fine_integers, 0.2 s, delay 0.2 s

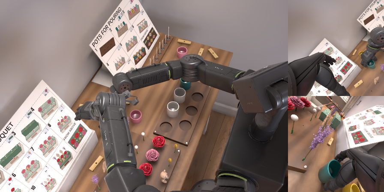R 595 -24 856, 0 0 -100, 35 94 0, 67, tips 13 -1 105, 20 79 105, 5 79 105, -8 34 55, -18 33 50. L 541 119 1132, 0 0 -100, -99 17 0, 81, tips 13 10 103, 18 -89 104, 3 -90 105, -11 -90 102, -24 -88 86. Base. Camera 148 532 1993, 27 -53 -81, -91 -41 -4
59502,-2387,85595,-5511,-30900,-18,6720,1303,-79,10475,1997,7919,10532,544,7882,10550,-826,3380,5522,-1820,3277,5030,54128,11887,113220,-20222,24030,41,8060,1267,1035,10330,1774,-8906,10425,334,-8956,10524,-1054,-9010,10210,-2366,-8789,8573,0,0,0

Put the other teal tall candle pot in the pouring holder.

59456,-2355,85242,-5513,-30909,-10,5690,1303,621,10475,1997,7119,10532,544,7082,10549,-833,3383,5451,-1806,3278,5042,54135,11919,113211,-20218,24024,47,8060,1267,1035,10330,1774,-8906,10425,334,-8956,10524,-1054,-9010,10210,-2366,-8789,8573,-2,2,0
